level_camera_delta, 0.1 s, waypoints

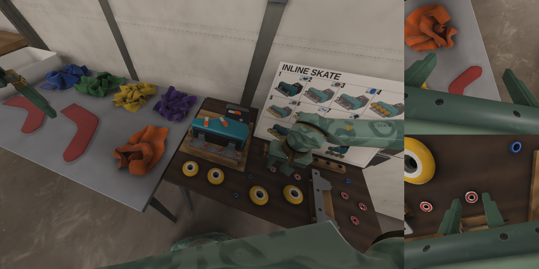R 268 484 222, 1 100 1, -94 0 35, 35. L -366 207 182, 0 100 0, -81 0 -59, 110. Base. Camera 1315, 0 80 61, 100 0 0

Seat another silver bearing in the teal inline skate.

R500504500500499499500 L500501501500500500500 B500500500
